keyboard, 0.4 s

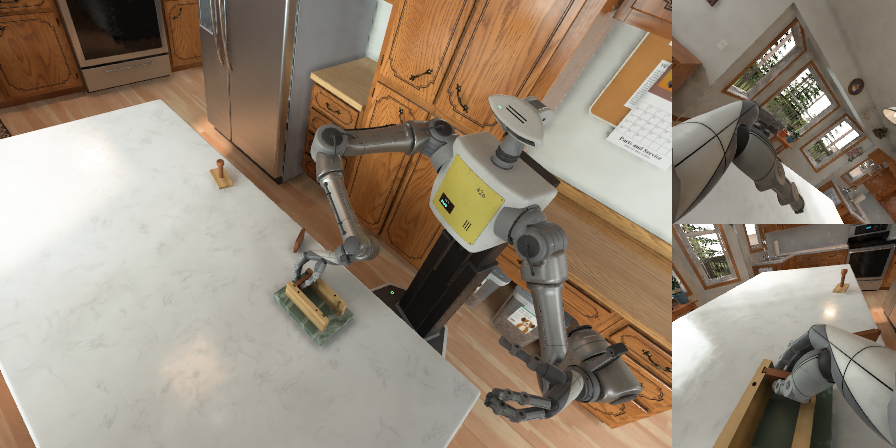R 65 961 624, -40 75 -52, -75 7 66, 11, tips 17 39 135, 26 66 134, 7 66 133, -11 80 132. L 419 598 249, -88 4 48, 48 6 87, 104, tips 9 10 133, 25 -112 135, 7 -113 135, -11 -113 131. Base. Camera 1959, 13 73 67, 98 -18 0

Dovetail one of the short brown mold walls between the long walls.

R> r21 z19 thumb -2 -13 0 index 0 11 1 middle 0 10 1 ring 0 8 0
